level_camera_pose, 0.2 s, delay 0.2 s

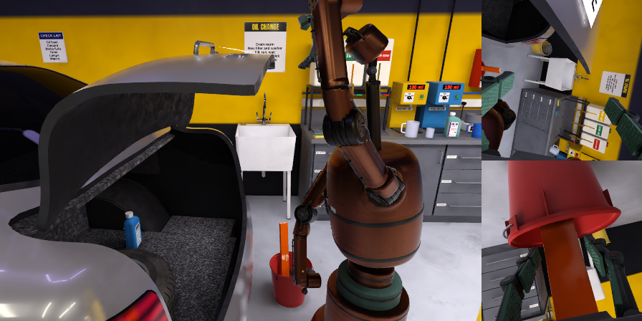R 345 1247 1619, -12 46 88, -99 0 -14, 74. L 217 -26 1183, -26 45 85, 9 -87 49, 138. Camera 1563, 0 31 95, 100 0 0
R586812655488546588401500486074 L554493546474545585509413549138

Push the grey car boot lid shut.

R585803641484550585402497483074
